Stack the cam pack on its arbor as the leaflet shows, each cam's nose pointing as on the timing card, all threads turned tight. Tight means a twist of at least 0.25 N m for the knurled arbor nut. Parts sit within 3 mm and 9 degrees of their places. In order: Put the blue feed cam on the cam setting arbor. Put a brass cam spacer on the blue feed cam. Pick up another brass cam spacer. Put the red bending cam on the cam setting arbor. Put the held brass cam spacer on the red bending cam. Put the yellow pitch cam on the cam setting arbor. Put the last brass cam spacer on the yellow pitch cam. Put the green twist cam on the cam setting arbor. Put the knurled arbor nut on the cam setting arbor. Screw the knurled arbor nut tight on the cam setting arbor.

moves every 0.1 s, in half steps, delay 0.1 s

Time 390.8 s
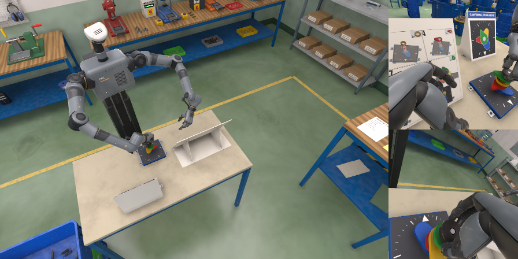C551 R409823483498600500544501590039t516517623i526574625m506573625r487541558e328729456 L467811516434575494479489597042t517494623i527413625m506457575r487460567e458747620

R499500502500608500500t503521496r500501499
R499500504500606500500
R497500503498590499500
R498500501498570501500e581418531
R496500501498540501500
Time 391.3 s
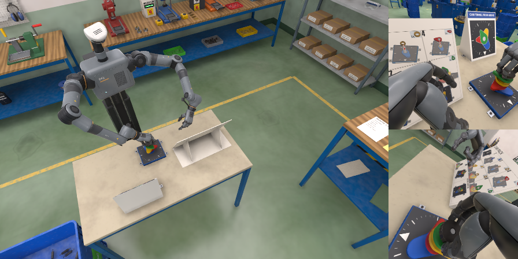C551 R409823483500600501600500508039t515517624i526574625m506573625r486543556e333707457 L467811516434575494479489597042t517494623i527413625m506457575r487460567e458747620

hold
Rt504522496
R496500501
Rt503516497i499492499m500492498
R498500501498496501500t500505499i500497499m500497499
